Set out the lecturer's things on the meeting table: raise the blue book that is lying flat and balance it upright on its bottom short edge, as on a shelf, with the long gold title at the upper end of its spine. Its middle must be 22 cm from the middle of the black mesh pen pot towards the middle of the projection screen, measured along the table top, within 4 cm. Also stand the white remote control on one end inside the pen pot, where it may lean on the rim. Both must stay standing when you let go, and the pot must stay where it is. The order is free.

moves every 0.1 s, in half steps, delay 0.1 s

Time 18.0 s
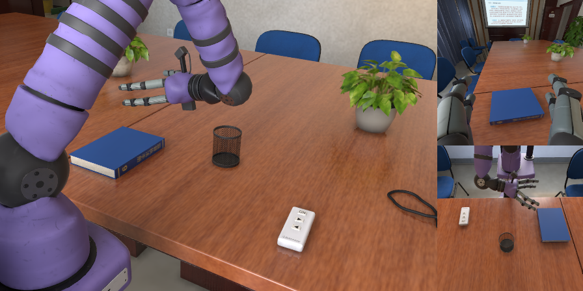C527 R463580481420522556557499582126t518426647i518574647m482574647r482426647e478501409

hold
R509500491498504500500t500506500i500494500m500494500r500506500
R524500478494510498500t500512500i500489500m500489500r500511500
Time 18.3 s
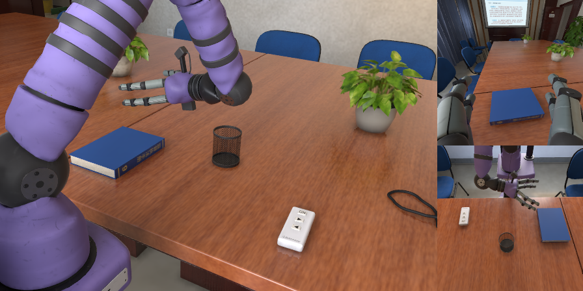C527 R463580481420522556557499582126t518427647i518573647m482573647r482427647e478501409

R539502465490518497500t500511500i500489500m500489500r500511500
R548506454486524497500t500509499i500490499m500490499r500510499
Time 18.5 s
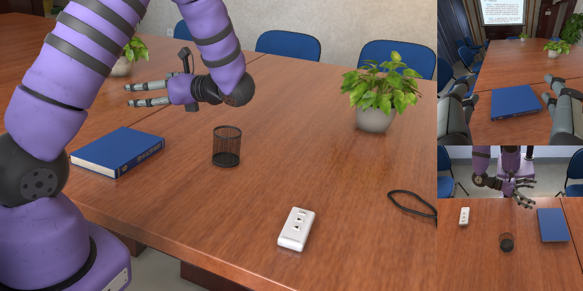C527 R468581477425525561563501578110t518437647i518563647m482563647r482437647e477499406

R557510444484528495500t500506500i500489500m500489500r500511500
R561514441484530495500t500505500i500489500m500489500r500511500
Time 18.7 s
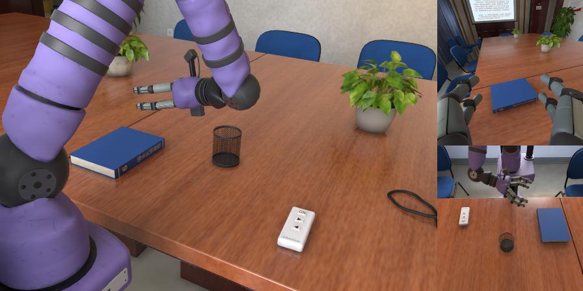C527 R473581473430529565569504572102t518441647i518558647m482558647r482442647e477498403

R561516439482530497500t500505500i500490500m500490500r500505500
R561518439482530495500t500507500i500496500m500496500r500504500
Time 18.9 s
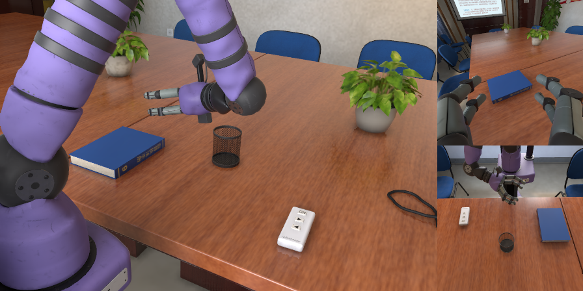C527 R480583466439534571577507563092t518444647i518552647m482552647r482448647e476495399

R561520439482530495500t500508500i500497500m500497500r500504500
R561522439482530497500t500500501i500494500m500494500r500507500
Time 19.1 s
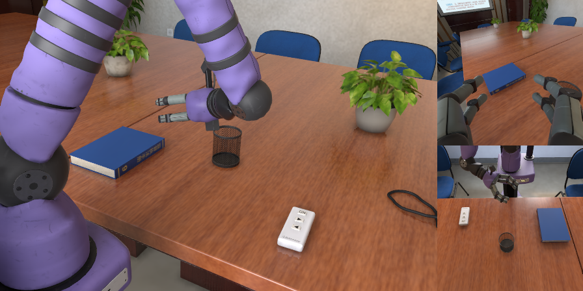C527 R487586459448540575584509553084t518449647i518549647m482549647r482450647e474494395

R561524441482530495500t500508500i500480498m500480498r500520498
R559524441480530494500t500502500i500500499m500500499r500501500
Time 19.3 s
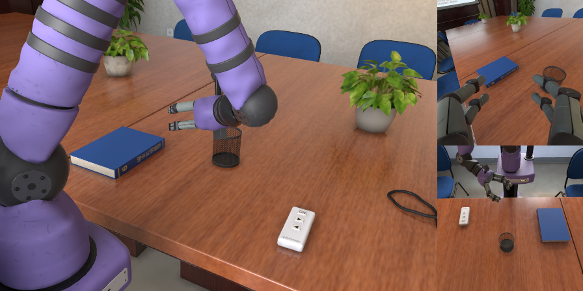C527 R495588453458546578590511542079t518450647i518545647m482545647r482454647e474493392

R559524443480532494500t500502499i500506500m500506500r500495500
R561526443482532495500
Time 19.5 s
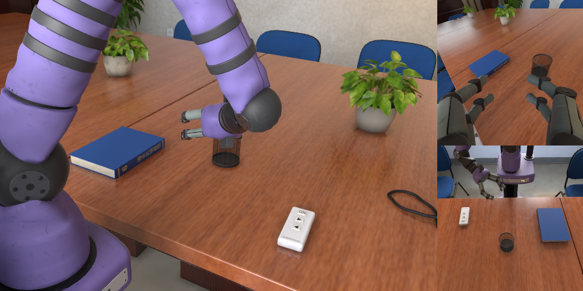C527 R501591446468553579595512530070t518454647i518540646m482540646r482459647e473492389

R559528443482530495500
R561530443482530495500
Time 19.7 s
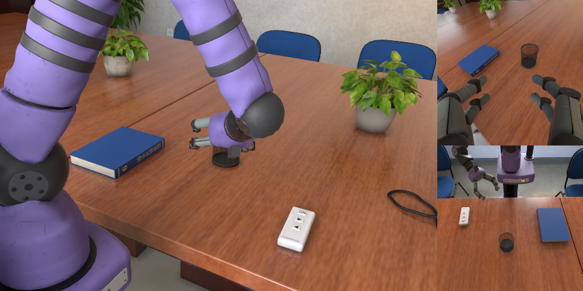C527 R508595440479558579598512517077t518453646i518546646m482546646r482454647e473491387

R561530445482532495500
R559532445480532494500
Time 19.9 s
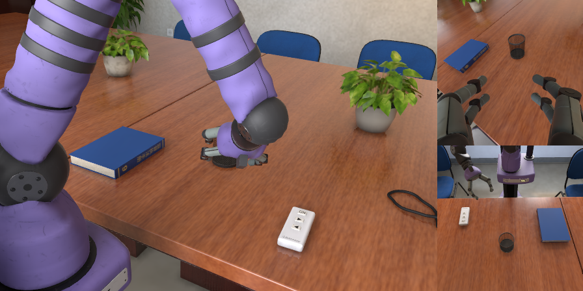C527 R517599432492565576599510502077t518453646i518547646m482547646r482453646e473491386

R559536447480532494500
R558538449482532495500
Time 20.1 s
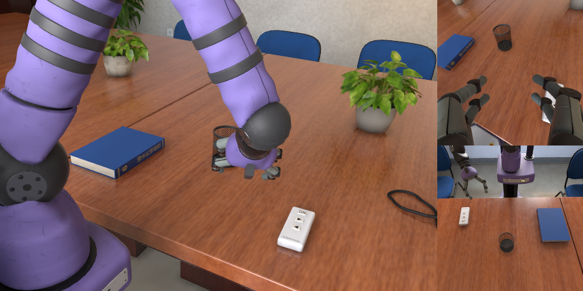C527 R522602427500569572599509492077t518453646i518547646m482547646r482453646e474491385

R560540453482530495500
R560542455482530495500
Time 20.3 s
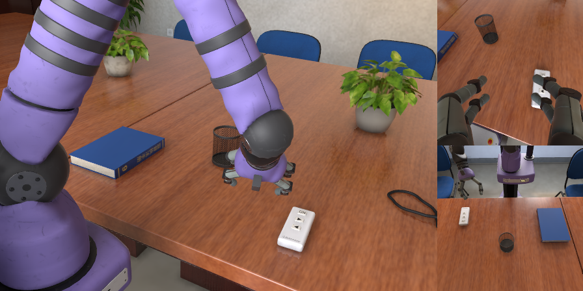C527 R529607421509574567598506480078t518453646i518547646m482547646r482453646e476492386

R555548462484528495500
R551554470488520497500
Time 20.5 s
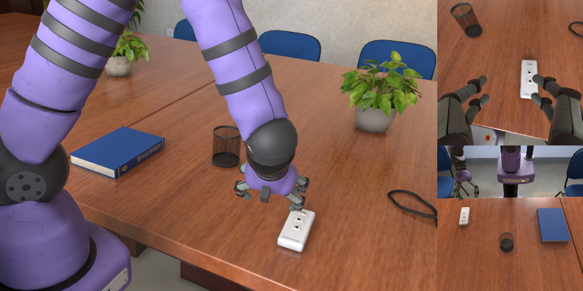C527 R538613415519578559594502466078t518453646i518547646m482547646r482453646e481495387

R541552483492512497500
R528546498
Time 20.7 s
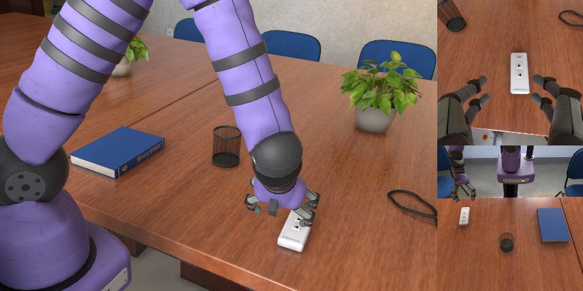C527 R542618413522580557593501463078t518453646i518547646m482547646r482453646e484497388

R512530505
R504512502
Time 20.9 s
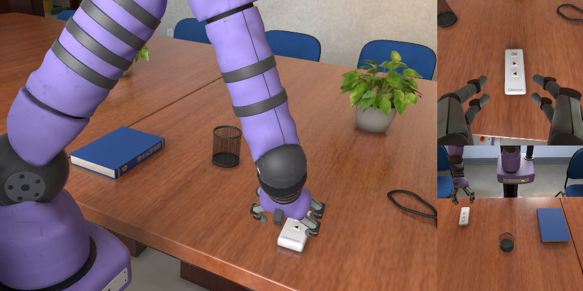C527 R544623413523580556592500462078t518453646i518547646m482547646r482453646e489500390

hold
hold
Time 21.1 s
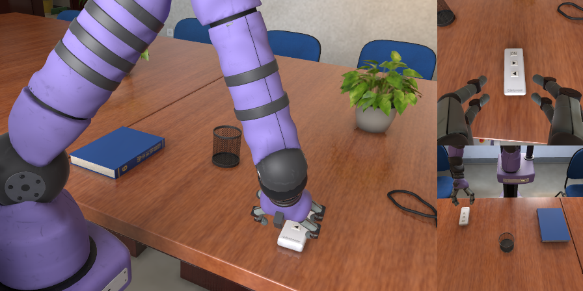C527 R544624413523580556592500461078t518453646i518547646m482547646r482453646e490501390

R502500502
R513500513500502500500
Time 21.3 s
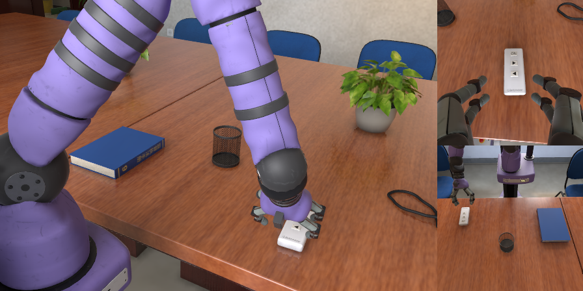C527 R544624413523580556592500461078t518453646i518547646m482547646r482453646e490501390

R524504524
R522526524
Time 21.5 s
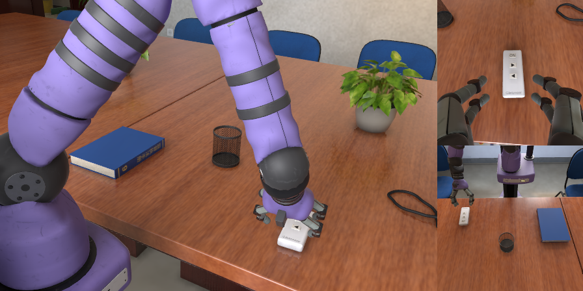C527 R547624415524580555592500461078t518453646i518547646m482547646r482453646e490502391

R517546517500502500500
R509548509
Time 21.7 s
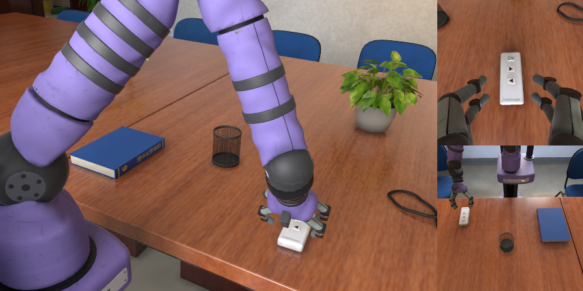C527 R549628418524580555592500461078t518453646i518547646m482547646r482453646e493504393

R502536502
R498520500
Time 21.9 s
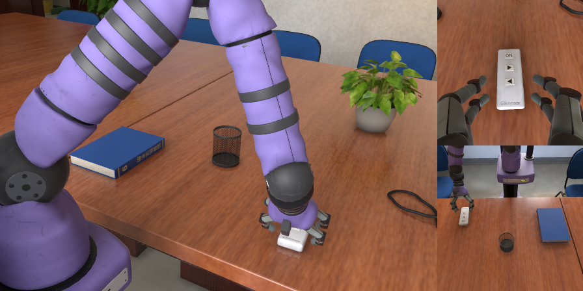C527 R550633418524580555592500460078t518453646i518547646m482547646r482453646e497508394

hold
hold
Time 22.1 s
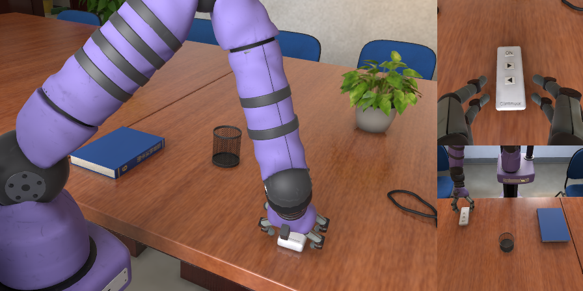C527 R549634418524580555592500460078t518453646i518547646m482547646r482453646e499510395

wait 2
Rm500491500r500509500
Rm500489501r500511501
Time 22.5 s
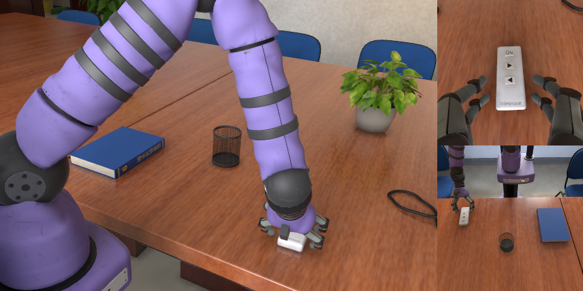C527 R549634418524580555592500460078t518453646i518547646m482546646r482454646e499510395

Rm500494502r500506502
Rm500494502r500506502
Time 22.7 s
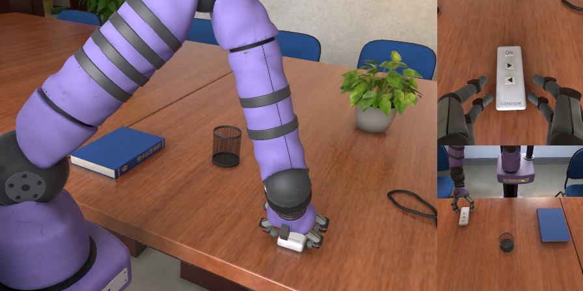C527 R549634418524580555592500460077t518453646i518547646m482539647r482461647e499510395

Rm500493501r500507501
Rm500492501r500508501
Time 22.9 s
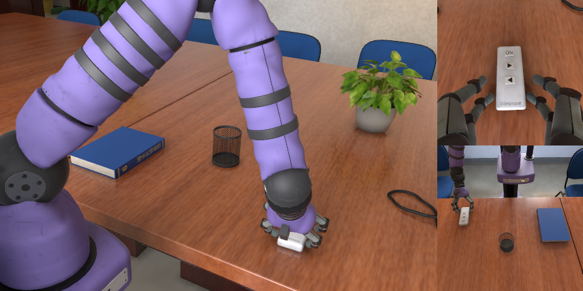C527 R549634418524580555592500460078t518453646i518547646m482535649r482465649e499510395

Rm500491500r500509500
Rm500491500r500509500
Rm500490500r500510500
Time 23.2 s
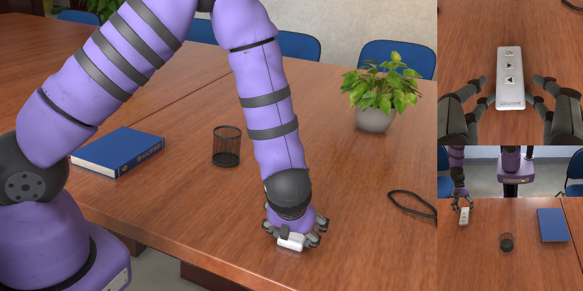C527 R549634418524580555592500460078t518453646i518547646m482534650r482467650e499510395

hold
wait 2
R500478500504500498500
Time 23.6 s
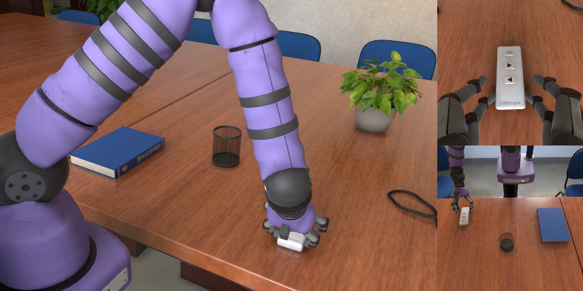C527 R549634418524580555592500460078t518453646i518547646m482533650r482467650e499510395

R500452502508500497500
R500430506515500493500
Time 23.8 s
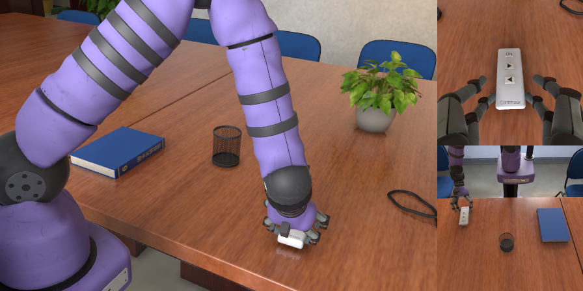C527 R549631418525579557592500460078t518453646i518547646m482533650r482467650e498509394

R497416510519500491500
R491404515521500492500
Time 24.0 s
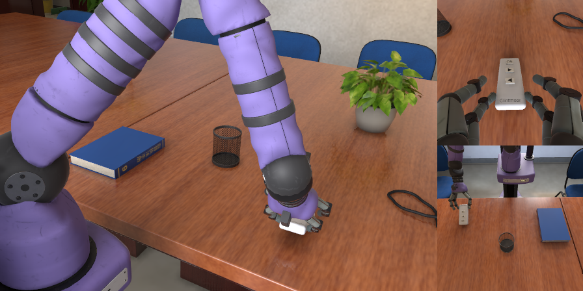C527 R549622420527574561591500460078t518453646i518547646m482533650r482467650e494505392

R488402525521500492500
R483406537514502495500
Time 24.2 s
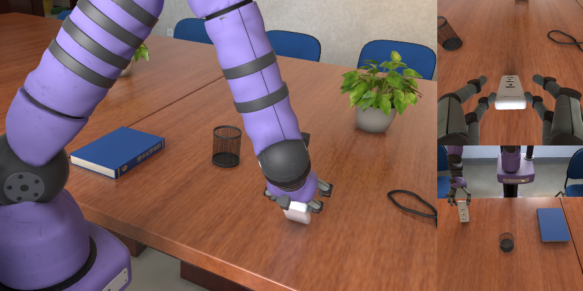C527 R548611422530568567591500459078t518453646i518547646m482533650r482467650e488499388

R478410548506502498500
R471420562502502498500
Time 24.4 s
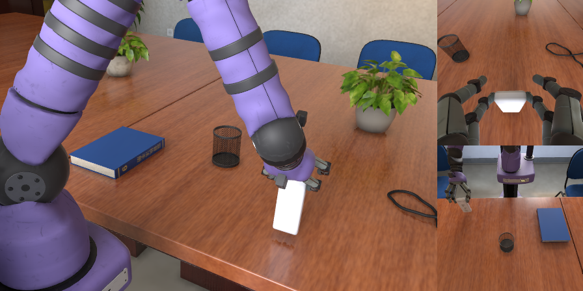C527 R546601426531565569591500459078t518453646i518547646m482533650r482467650e480494386

R466432571
R461444579500502500500
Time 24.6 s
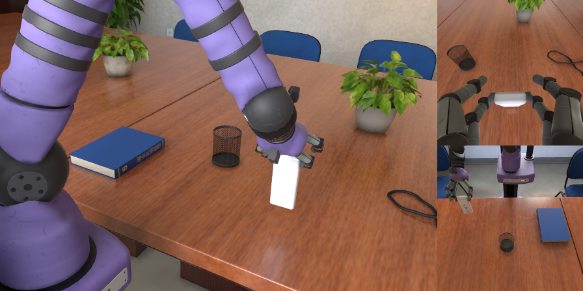C527 R543592434532564569591500458078t518453646i518547646m482533650r482467650e471490385

R459452583500504500500
R459462589
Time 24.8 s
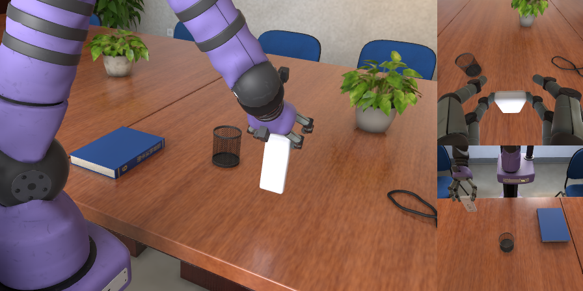C527 R539587443533564569590500457078t518453646i518547646m482533650r482467650e463487385

R456470591500502500500
R454478593500502500500
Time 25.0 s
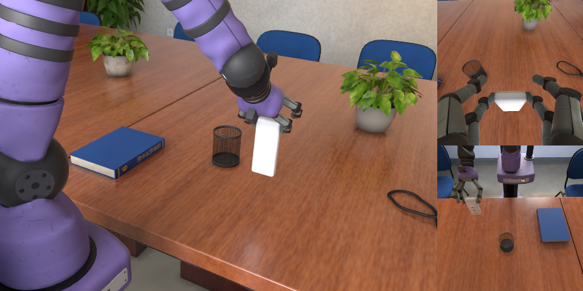C527 R533582456534565568590500456078t518453646i518547646m482533650r482467650e456486385

R454480593502504500500
R456486595
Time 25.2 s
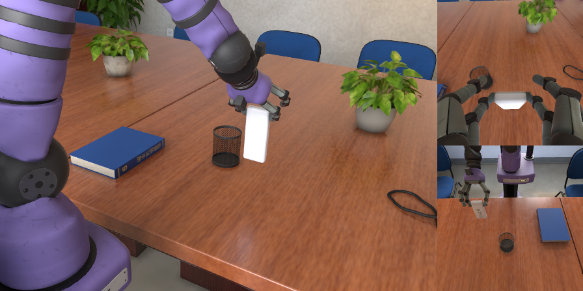C527 R529581463534564568589500455078t518453646i518547646m482533650r482467650e455486386

R456490595500502500500
R454492595500502500500
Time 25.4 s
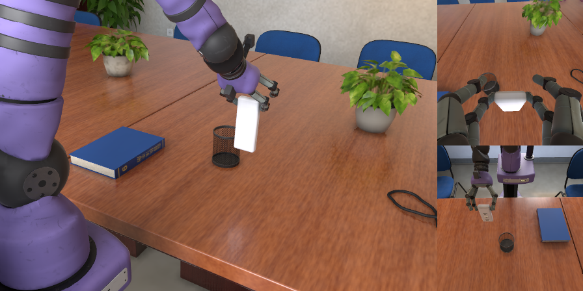C527 R524579474535564568589500454078t518453646i518547646m482533650r482467650e454486388

R454492593500502500500
R459494587500502498500
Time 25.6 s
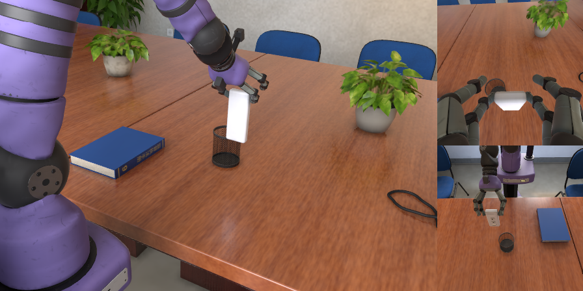C527 R519579485536564568588500453078t518453646i518547646m482533650r482467650e454486392

R465496579500502498500
R471498566500502500500
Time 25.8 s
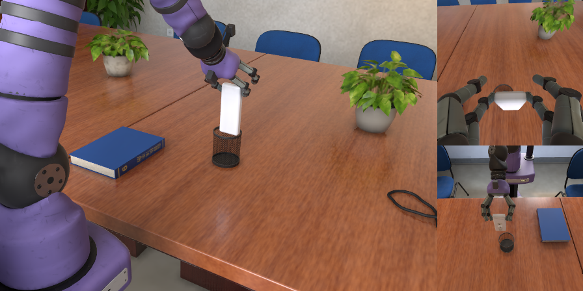C527 R515578494537564567588500452078t518453646i518547646m482533650r482467650e454488397

R478498548
R488496525
